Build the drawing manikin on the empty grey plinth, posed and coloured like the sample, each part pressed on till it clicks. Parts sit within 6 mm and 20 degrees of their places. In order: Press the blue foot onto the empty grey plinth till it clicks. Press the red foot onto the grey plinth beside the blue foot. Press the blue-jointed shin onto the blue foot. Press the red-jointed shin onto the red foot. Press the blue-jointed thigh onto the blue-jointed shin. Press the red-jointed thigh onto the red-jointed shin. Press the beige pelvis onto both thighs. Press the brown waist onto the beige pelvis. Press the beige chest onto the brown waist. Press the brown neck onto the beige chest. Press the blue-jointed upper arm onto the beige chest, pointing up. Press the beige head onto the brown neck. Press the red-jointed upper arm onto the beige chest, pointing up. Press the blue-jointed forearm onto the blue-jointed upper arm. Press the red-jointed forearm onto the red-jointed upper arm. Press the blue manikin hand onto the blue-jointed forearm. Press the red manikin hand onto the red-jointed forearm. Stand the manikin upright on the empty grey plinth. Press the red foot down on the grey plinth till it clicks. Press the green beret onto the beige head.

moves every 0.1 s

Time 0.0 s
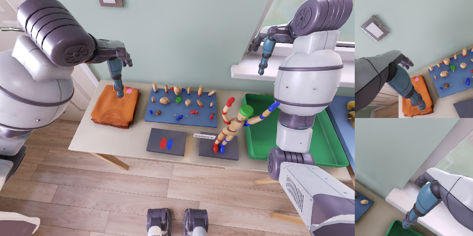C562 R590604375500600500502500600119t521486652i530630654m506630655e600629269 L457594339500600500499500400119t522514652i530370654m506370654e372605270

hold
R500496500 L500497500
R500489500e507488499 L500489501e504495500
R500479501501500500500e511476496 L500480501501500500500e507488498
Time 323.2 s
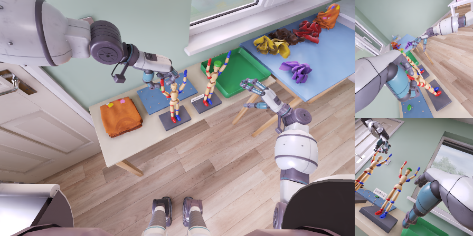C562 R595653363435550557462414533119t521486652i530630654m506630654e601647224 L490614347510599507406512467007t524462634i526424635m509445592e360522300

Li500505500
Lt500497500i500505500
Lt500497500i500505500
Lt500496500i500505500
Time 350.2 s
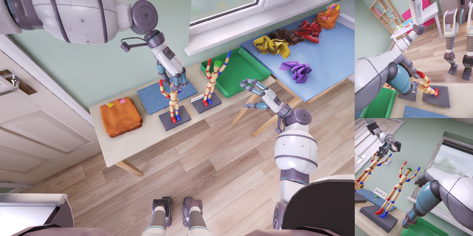C562 R595653363435550557462414533119t521486652i530630654m506630654e601647224 L499618351502600501416501555013t522460652i533433653m508422654e382534321

L499505500
L499506500
L499507500
L499508500
L499509500
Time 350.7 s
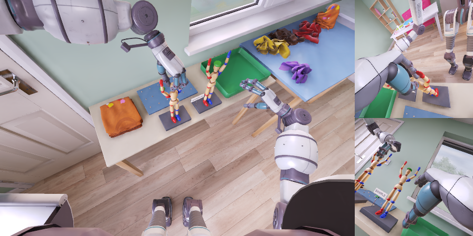C562 R595653363435550557462414533119t521486652i530630654m506630654e601648224 L499619351502600501416501555013t522460652i533433653m508422654e382534322

L499511500
L499511500
L499512500e502501502
L498513500
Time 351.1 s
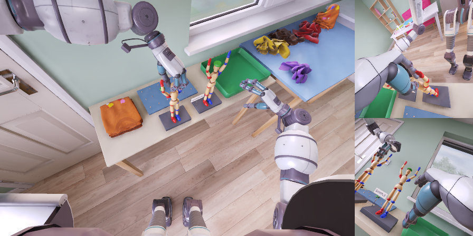C562 R595653363435550557462414533119t521486652i530630654m506630654e601648225 L499619351502600501416501554012t522460652i533433653m508422653e383534322

L498515501
L498516501
R500501502 L499501501500500500500
hold
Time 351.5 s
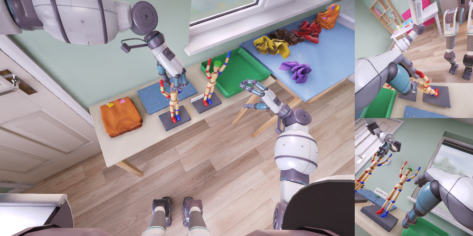C562 R595653362435550557462414534119t521486652i530630654m506630654e601647224 L499619351502600501416501555012t522460652i533433653m508422654e382533321

hold
L500502500499500501500
hold
R500501499
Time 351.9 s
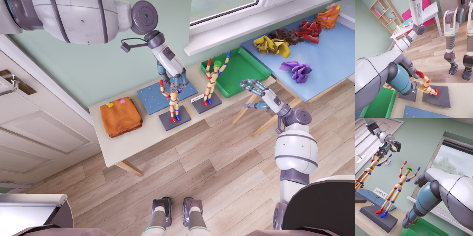C562 R595653363435550557462414533119t521486652i530630654m506630654e601647224 L499619351502600501416501555012t522460652i533433653m508422654e382534321

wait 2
L499502500
L499501499
L499500499
hold
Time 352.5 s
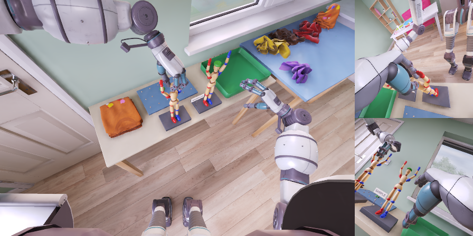C562 R595653363435550557462414533119t521486652i530630654m506630654e601647224 L498619350502600501416501555012t522460652i533433653m508422654e382534321

L499499500
L500498500
L500498500
hold
hold
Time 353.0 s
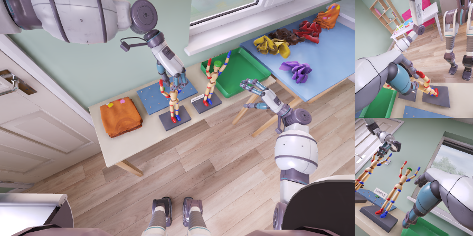C562 R595653363435550557462414533119t521486652i530630654m506630654e601647224 L498618350502600501416501555012t522460652i533433653m508422654e382533321

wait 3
L500499500
L500498500
L500496500
L500495500
L500495500
